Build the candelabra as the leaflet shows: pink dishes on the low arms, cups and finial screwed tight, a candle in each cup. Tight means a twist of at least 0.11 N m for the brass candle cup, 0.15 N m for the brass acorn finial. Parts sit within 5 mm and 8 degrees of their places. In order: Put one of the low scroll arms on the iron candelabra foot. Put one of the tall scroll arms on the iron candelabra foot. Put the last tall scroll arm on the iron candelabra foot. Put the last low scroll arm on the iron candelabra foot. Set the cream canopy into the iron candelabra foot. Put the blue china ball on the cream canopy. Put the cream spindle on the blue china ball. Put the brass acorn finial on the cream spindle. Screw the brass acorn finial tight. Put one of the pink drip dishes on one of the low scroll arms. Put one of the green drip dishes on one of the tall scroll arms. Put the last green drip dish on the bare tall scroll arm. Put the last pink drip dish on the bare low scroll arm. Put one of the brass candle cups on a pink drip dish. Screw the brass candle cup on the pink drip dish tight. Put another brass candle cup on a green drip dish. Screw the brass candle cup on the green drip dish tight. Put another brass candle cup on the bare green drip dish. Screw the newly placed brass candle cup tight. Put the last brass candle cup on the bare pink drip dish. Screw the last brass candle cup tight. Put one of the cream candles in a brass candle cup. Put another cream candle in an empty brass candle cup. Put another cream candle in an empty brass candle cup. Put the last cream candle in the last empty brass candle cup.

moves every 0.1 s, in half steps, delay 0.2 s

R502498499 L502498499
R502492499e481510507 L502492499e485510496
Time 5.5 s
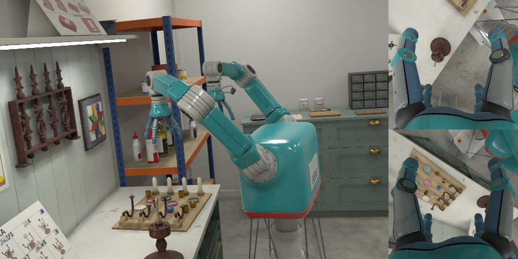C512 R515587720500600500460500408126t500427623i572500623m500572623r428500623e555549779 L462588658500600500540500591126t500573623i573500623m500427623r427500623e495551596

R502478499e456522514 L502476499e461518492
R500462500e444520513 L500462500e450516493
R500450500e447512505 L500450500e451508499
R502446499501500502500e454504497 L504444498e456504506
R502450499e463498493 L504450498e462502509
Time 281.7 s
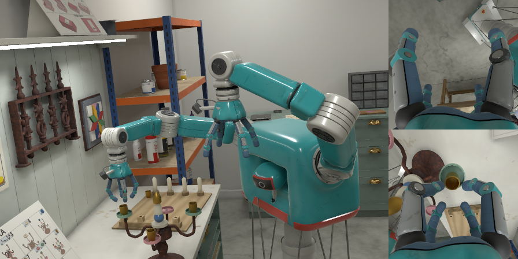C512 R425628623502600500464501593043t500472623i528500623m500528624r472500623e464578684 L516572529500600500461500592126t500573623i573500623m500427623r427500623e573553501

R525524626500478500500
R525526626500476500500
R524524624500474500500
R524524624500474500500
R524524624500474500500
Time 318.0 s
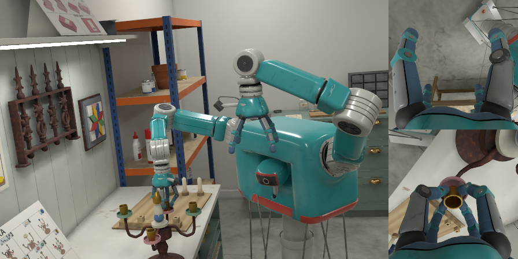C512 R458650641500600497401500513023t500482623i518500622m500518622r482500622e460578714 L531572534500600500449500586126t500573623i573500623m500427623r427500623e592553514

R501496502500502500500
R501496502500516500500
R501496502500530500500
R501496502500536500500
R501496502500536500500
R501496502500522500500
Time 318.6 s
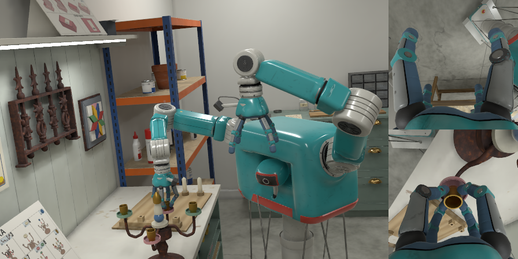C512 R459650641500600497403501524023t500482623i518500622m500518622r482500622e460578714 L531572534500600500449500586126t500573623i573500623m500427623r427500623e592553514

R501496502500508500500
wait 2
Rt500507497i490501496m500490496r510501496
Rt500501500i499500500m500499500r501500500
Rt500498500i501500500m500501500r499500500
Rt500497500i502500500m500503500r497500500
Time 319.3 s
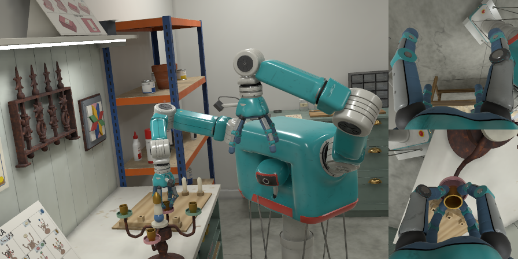C512 R459650641500600497408501540023t500482623i518500623m500519622r481500623e460578713 L531572534500600500449500586126t500573623i573500623m500427623r427500623e592553514

Rt500496499i503500499m500503499r496500499
Rt500494500i507500500m500506500r494500500
Rm500506500
hold
Rt500498500
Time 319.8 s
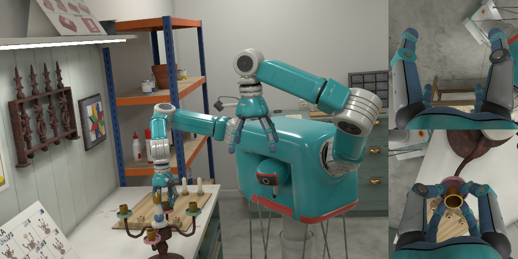C512 R458650641500600497408501540034t500476623i523500623m500524623r476500623e460578713 L531572534500600500449500586126t500573623i573500623m500427623r427500623e592553514

Rr498500500
hold
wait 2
R501472502
R502446508t500503500i497500500m500497500r503500500
R496434533t500503499i494500498m500496499r505500499
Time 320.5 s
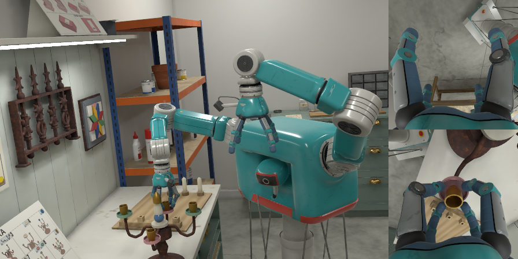C512 R458649641500600498408501540041t500473623i527500623m500527623r473500623e460577714 L531572534500600500449500586126t500573623i573500623m500427623r427500623e592553514

R487440566t500502500i498500500m500498500r502500500
R480468596t500504499i494500498m500495499r505500499
R476502616500502500500t500509497i488500495m500488495r512500495e550500600
R475518625t500501500i497500500m500498500r502500500
R477518624t500497502i504500502m500503502r497500502
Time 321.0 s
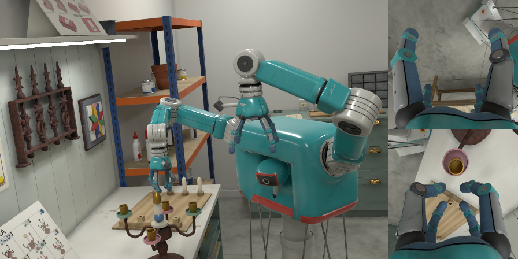C512 R455637654500600497408501540034t500476622i523500623m500524622r476500622e466574727 L531572534500600500449500586126t500573623i573500623m500427623r427500623e592553514

R481520622t500495502i508500503r493500503
R485520622503502501500t500497501
R491520624
R493520625m500501500
R496518626
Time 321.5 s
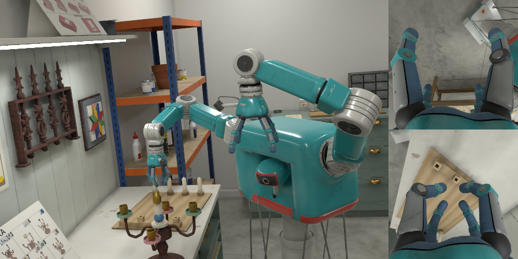C512 R449643688500600497409501541033t500476623i523500623m500523623r476500623e485576752 L531572534500600500449500586126t500573623i573500623m500427623r427500623e592553514

R500518624502500499500
R504520624e569506533
R506520624e567506528
R506518624501502502500
R509518624
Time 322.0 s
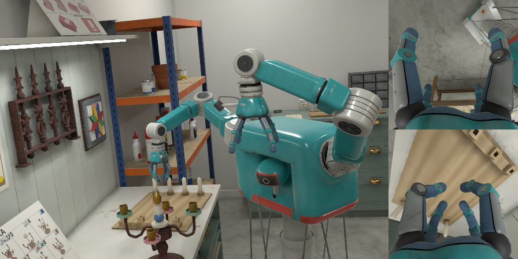C512 R448649722500600498409501542035t500476623i524500623m500524623r476500623e506576765 L531572534500600500449500586126t500573623i573500623m500427623r427500623e592553514

R508518623502500499500
R507520625502500499500
R505520626e516506506
R506520624e509510505
R507520616e496508502
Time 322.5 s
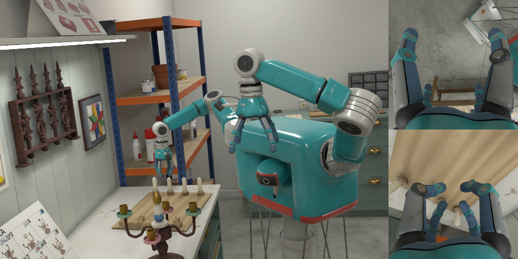C512 R450654756500600499410501543035t500476623i524500623m500524623r476500623e518576769 L531572534500600500449500586126t500573623i573500623m500427623r427500623e592553514

R507522607e487508500
R501528572503502501500e479510499
R502534537
R502522513
hold
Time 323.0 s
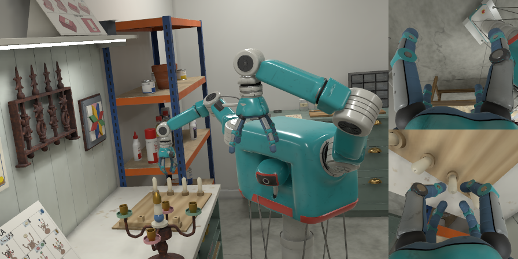C512 R451661785500600499410500544035t500476623i524500623m500524623r476500623e517579769 L531572534500600500449500586126t500573623i573500623m500427623r427500623e592553514

hold
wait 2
R500498500
R499498498
R499500498
hold
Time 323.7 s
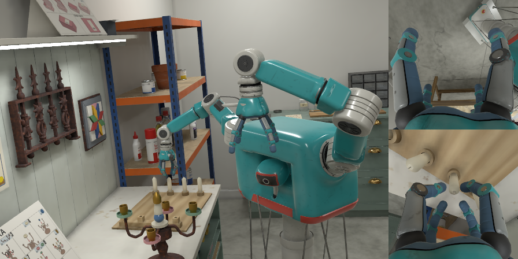C512 R451664787500600500410500544035t500476623i524500623m500524623r476500623e515579769 L531572534500600500449500586126t500573623i573500623m500427623r427500623e592553514

hold
hold
R499518503
R497540504t500504500i496500500m500496500r504500500
R495546504t500512500i488500500m500488500r512500500e461498488
R499540503m500488500e458496487
